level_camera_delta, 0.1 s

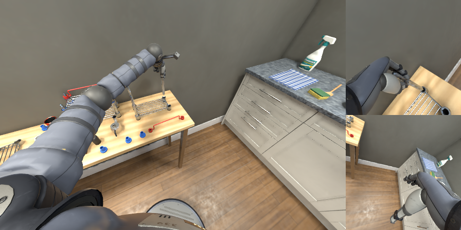R 503 255 86, 0 100 0, 10 0 100, 96, tips 15 -12 123, 21 106 124, 4 106 125, -13 107 122, -28 104 102. L -65 378 675, 3 100 7, 3 7 -100, 2, tips 15 -38 124, 24 -54 126, 6 -57 125, -10 -43 56, -22 -42 51. Camera 576, 0 74 68, 100 0 0

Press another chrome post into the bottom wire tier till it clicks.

R500500500 L500507502501500500498t502486495i498506498m500508496r500500500l501501501
